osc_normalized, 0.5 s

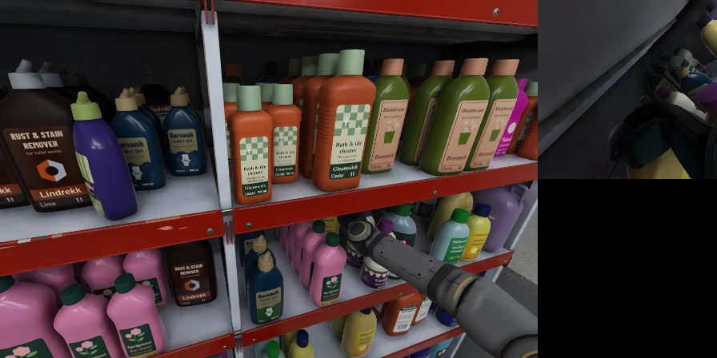R 634 -111 1278, 84 54 7, 54 -84 -6, 31, tips 12 16 104, 20 58 105, 5 61 105. Base. Head -7 24. Camera 32 146 1593, 91 -12 -41, -13 -99 0

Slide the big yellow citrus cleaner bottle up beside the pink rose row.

[-0.003, 0.046, -0.001, 0.000, 0.000, 0.000, 0.60, 0.000, 0.000, 0.000, 0.000, 0.000, 0.000, 0.000, 0.000, 0.000, 0.000, 0.000, 0.000, 0.000, 0.000]
